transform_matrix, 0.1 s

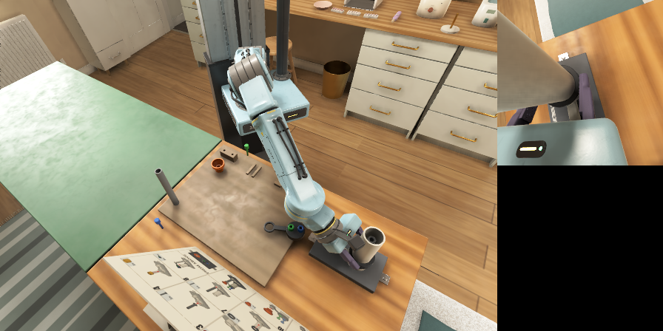R 839 -12 62, 71 39 -58, 48 -88 1, 58. Camera 978 -270 701, -62 14 -77, 31 95 -8
matrix: 0.509 0.480 0.714 0.839 0.283 -0.877 0.387 -0.012 0.812 0.005 -0.583 0.062; gripper: 0.058

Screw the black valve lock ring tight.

matrix: 0.567 0.295 0.769 0.833 0.168 -0.955 0.243 -0.014 0.807 -0.009 -0.591 0.060; gripper: 0.049
